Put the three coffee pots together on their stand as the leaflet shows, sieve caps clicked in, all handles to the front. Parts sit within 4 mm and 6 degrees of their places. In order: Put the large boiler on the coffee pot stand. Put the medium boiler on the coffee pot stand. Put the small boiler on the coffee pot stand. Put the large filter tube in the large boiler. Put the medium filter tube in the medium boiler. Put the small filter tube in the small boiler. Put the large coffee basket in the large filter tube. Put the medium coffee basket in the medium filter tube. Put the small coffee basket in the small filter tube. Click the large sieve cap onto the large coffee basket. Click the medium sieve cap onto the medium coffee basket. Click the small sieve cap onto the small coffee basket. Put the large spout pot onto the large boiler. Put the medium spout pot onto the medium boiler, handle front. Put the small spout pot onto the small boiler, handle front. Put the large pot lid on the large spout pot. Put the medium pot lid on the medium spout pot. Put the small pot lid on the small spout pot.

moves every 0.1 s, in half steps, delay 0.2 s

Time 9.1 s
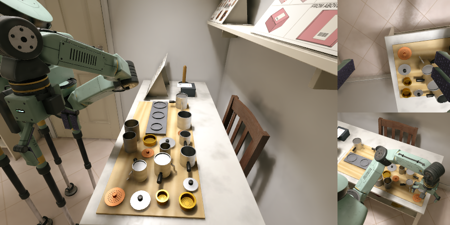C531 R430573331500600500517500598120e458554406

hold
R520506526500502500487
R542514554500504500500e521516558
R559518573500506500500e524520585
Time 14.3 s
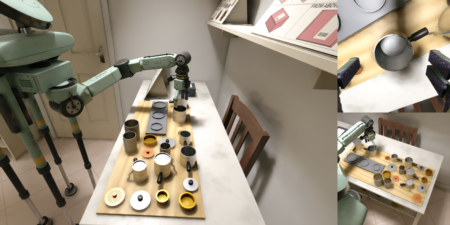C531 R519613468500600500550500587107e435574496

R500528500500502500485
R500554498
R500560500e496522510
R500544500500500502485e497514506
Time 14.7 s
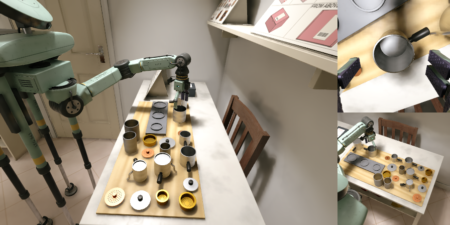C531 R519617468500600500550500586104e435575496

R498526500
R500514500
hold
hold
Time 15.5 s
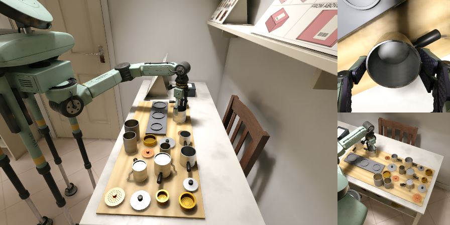C531 R519625468500600500550500587079e435580498

hold
hold
hold
hold
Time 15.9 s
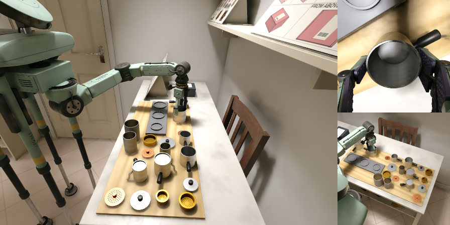C531 R519625468500600500550500587078e435580498

R497472504500496500500
R490446511500488500500
R475434528500466500500
R460442542500446500500e459464517
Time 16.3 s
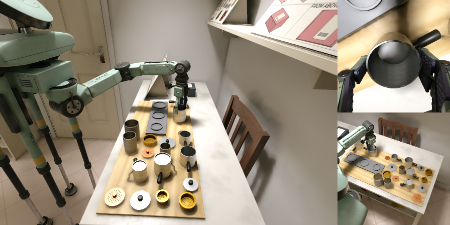C531 R518620469500600500546500589078e434577498

R455458551500438500500e450468522
R453472553500434500500e449478524
R453482553498434502500e449484524
R455488553500436502500e448486522
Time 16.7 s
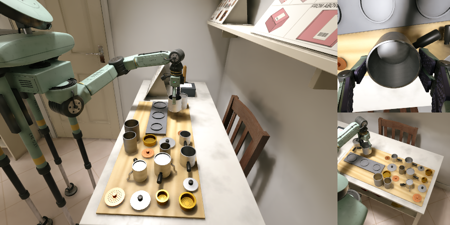C531 R510611478501600500510500600078e427572501

R455492553500434502500e448488520
R455494553500434500500e446490519
R453498553500434500500e444490517
R453502553500434500500e445492515
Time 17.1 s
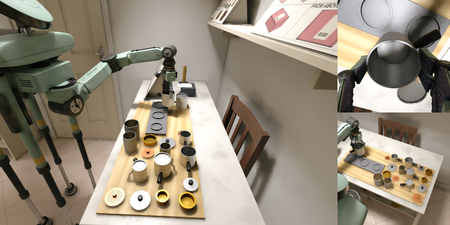C531 R500609490500600500461500592078e415569506

R455514553500436502500e449496514
R459526548500442502500e453506514
R473534530500464500500e470510511
R488536512500484500500
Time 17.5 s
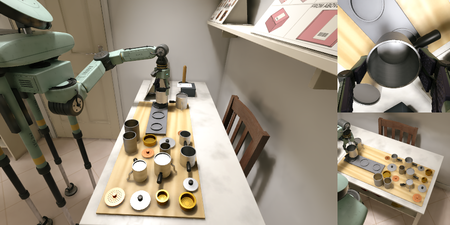C531 R490611501500600500422500563078e403568510

R498522502
hold
hold
hold
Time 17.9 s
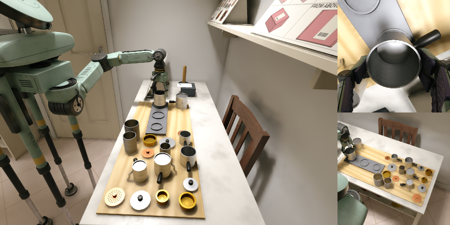C531 R488617504500600500415500553078e399570512

R500506500
R500512500
R500514500
R500514500
R500512502
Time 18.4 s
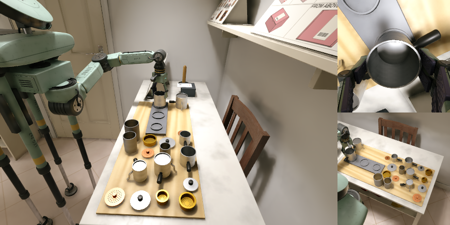C531 R488619504500600500415500553078e399571512

R500510502500500500513
R500506500
hold
hold
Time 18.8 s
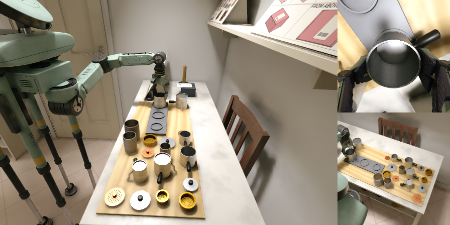C531 R488621504500600500415500553084e399573512

hold
hold
R503470492
R508440479500500500503e512468488
R515432448500502500500e523458482
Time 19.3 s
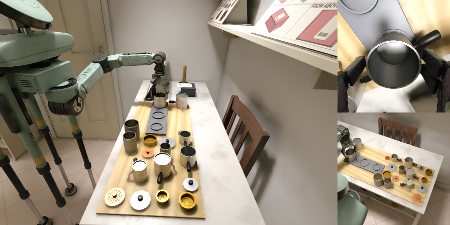C531 R488621504500600500415500553092e399572512

R522444420e534462477
R530460404500504500500e545470475
R531472400500504500500e549478476
R531482398500504500500e553482474
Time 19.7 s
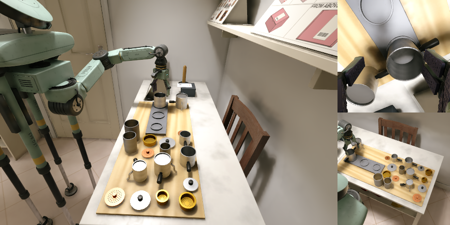C531 R491608493500600499416500554095e403565509

R532488394500504500500e556484471
R530496394e558486467
R530498394500504500500e559488465
R532500394e561490462
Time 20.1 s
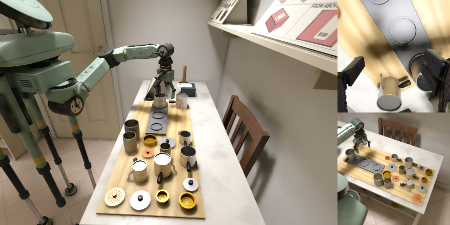C531 R498604468500600500417500556095e418560501

R532502396498504500500e562494458
R532504394498504500500
R532504394e573520453
R532506396500504498500e571524449
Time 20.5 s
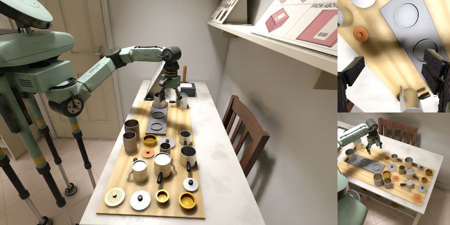C531 R504604448500600500419500558095e428558494

R532508392e567512440
R532508394500504500500e560502433
R532508392498504500500e557502428
R532512394498504498500e553506424
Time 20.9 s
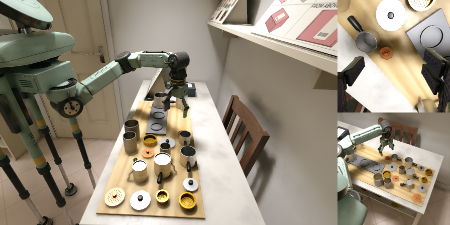C531 R512605422500600500420499560095e447561478

R532514394500504498500e550508419
R532518394500504498500e546510417
R529524399e542514420
R524532419498502500500e531518434
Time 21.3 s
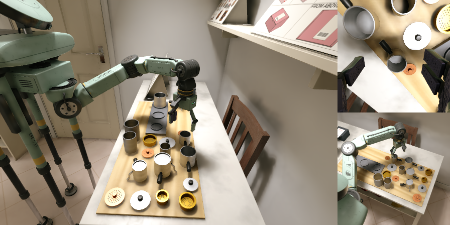C531 R518607402499600500422499563095e456562465

R518536442
R511524471498502498500
hold
R500500500
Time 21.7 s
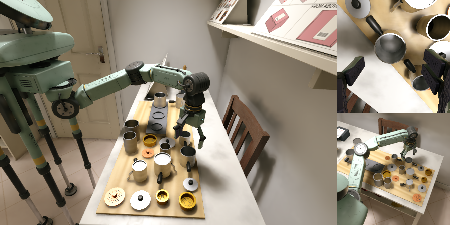C531 R523614383499600500423499564095e463566450

hold
R500506500500500500485
R498528502
R498552502
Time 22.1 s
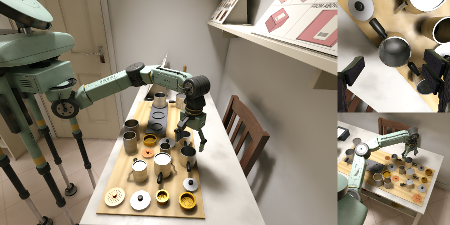C531 R523615382500600500423500564095e464567449

R498558500
R498548500500500500493
R500528500
R500514502e500500502
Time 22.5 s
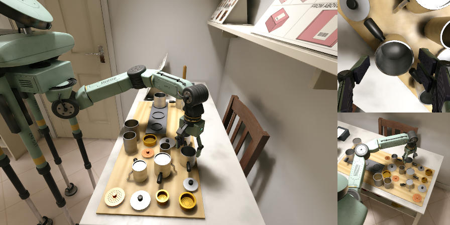C531 R523624382500600500423500564080e465571451

hold
hold
hold
R500500500500500500483
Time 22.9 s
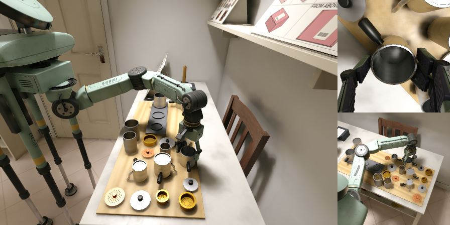C531 R523628383500600500423500564074e465572452

hold
hold
hold
hold
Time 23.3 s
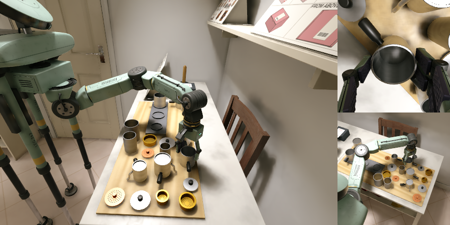C531 R523628383500600500423500564067e465572452

hold
hold
hold
hold
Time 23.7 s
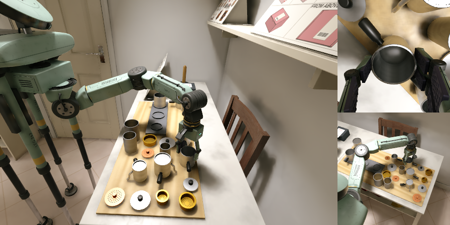C531 R523628383500600500423500564067e465572452

hold
R500470502
R499438506500504500500
R492414521500512500500
R484408538500520500500e476456524
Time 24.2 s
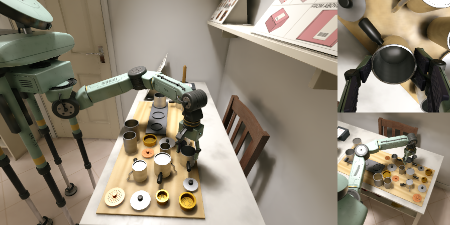C531 R523626383500600500423500564066e465571452

R474416560500530500500e468458543
R466432580500540500500e463470563
R464456591500546502500e459486574
R461470599502550502500
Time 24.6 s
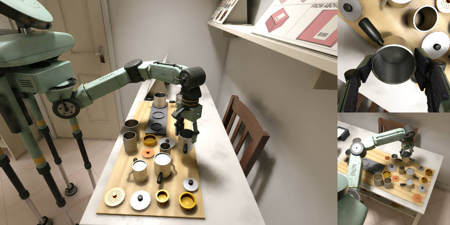C531 R519605393501600500437501577066e458562461

R459484601502550502500
R459494601502550502500
R458504604500554502500e446522582
R456508604500554502500e440520577
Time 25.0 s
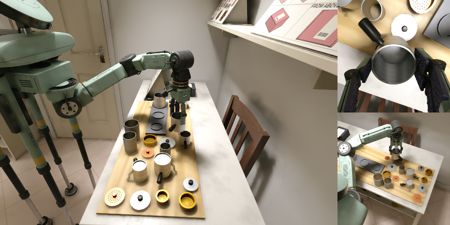C531 R511600411501600500465500593066e450562474

R456512606500554502500e437526575
R458514604502552500500e426508567
R458518603502552500500e425510560
R456520602502552502500e420504553
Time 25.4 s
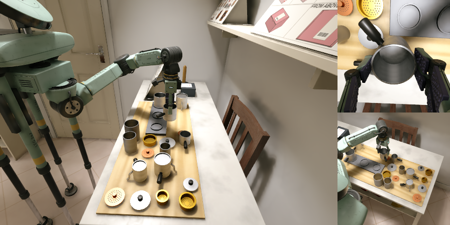C531 R501601436501600499509501600066e433567495

R459526601500552502500e419508549
R460530595500548502500e424518544
R465542585500544500500e427514536
R472552570502536500500e440518529
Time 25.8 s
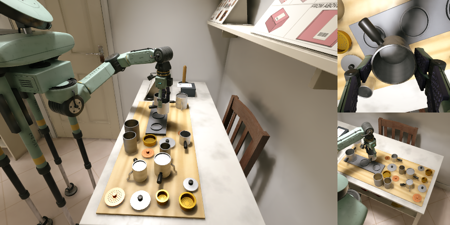C531 R493606456500600500541500591066e420568504

R483552544502522500500e464522518
R493544517500510500500e486520510
R497524506e497512504
R500506500
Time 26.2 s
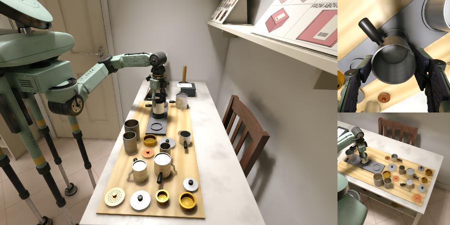C531 R487617471500600500564500577066e407574511

R500500500
hold
hold
R500504500
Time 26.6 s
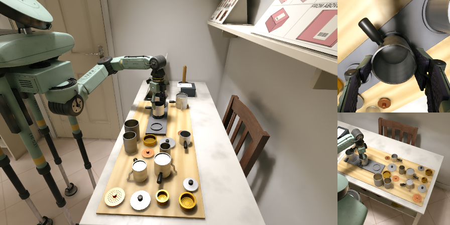C531 R487619471500600500565500576066e407575511

R500510500
R500516500
R498516500
R498514500
R500510500500500500514
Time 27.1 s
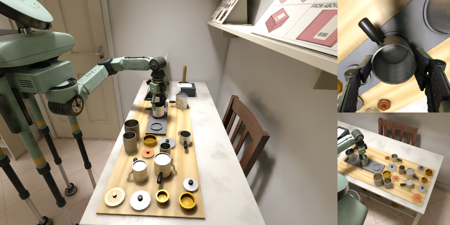C531 R487621471500600500565500576066e407576511

hold
hold
hold
hold
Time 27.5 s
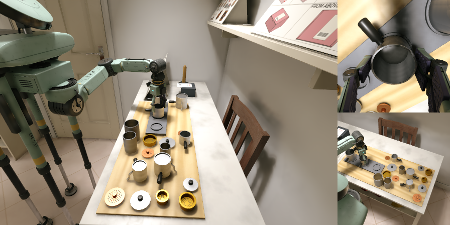C531 R487623471500600500565500576072e407577512

hold
R506470491500502500500
R514442478500504500500e523464484
R530438452500508500503e547458471
